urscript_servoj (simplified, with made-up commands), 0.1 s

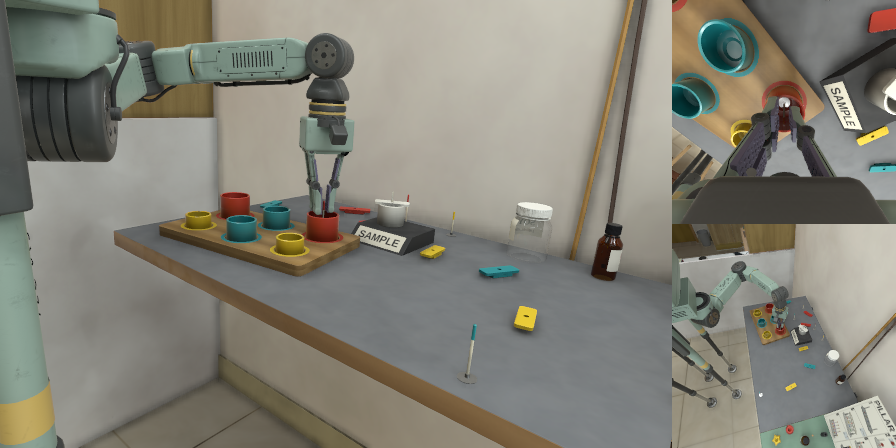R joints -49 98 80 120 78 95 58, 627 -84 82, 0 0 -100, 77 -64 0, 13. Torso joints 599. Base. Camera -43 -545 273, 81 52 -27, 55 -83 6
servoj([-0.8571, 1.7083, 1.3946, 2.0972, 1.3622, 1.6536, 1.0083])
rq_move(228)
set_torso([0.599])
set_base([0.000, 0.000, 0.0000])

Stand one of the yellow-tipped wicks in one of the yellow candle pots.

servoj([-0.8585, 1.7081, 1.3935, 2.0987, 1.3629, 1.6528, 1.0076])
rq_move(227)
set_base([0.000, 0.000, -0.0001])
